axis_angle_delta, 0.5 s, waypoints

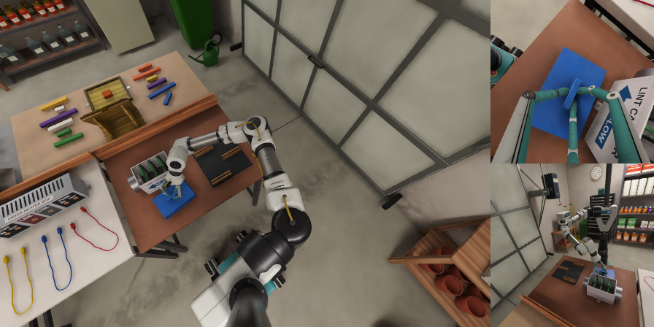R 535 32 853, 1 41 -91, 100 -2 0, 19, tips 0 -14 201, 13 9 201, -15 11 201. Camera 43 -47 1888, 34 -28 -90, -65 -76 0

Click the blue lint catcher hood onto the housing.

position: 0.0 0.0 2.2; rotation: 0.24 -0.12 -0.96 0.7; gripper: 0.4; thumb: 0.0 1.1 -0.4; index: -0.6 -1.2 -0.4; middle: 0.1 -0.2 0.0
